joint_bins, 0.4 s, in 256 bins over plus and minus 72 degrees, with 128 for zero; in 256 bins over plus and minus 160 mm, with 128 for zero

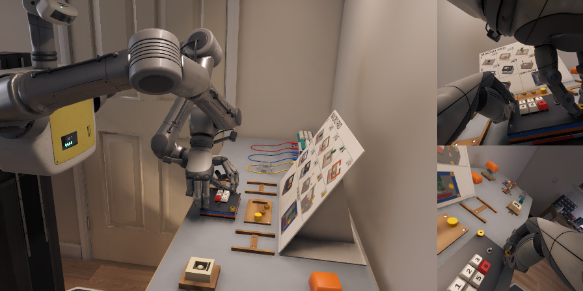R joints 107 27 -108 92 -80 94 -15, 524 -65 45, 0 0 -100, 6 -100 0, 8, tips 17 38 134, 26 64 135, 7 62 135, -11 44 70. L joints 111 24 -126 128 -163 92 -9, 575 48 36, 57 -29 -77, -82 -21 -53, 0, tips 19 -52 129, 25 -62 135, 7 -64 135, -11 -45 64. Torso joints 649. Base. Camera 708 -917 481, -16 94 -30, 98 18 2

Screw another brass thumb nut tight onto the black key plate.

117 130 129 105 162 135 175 0 128 135 126 128 124 127 127 125 127 128 128 125 128 128 128 128 128 128 128 0 128 128 128 128 128 128 128 128 128 128 128 128 129 128 128 128
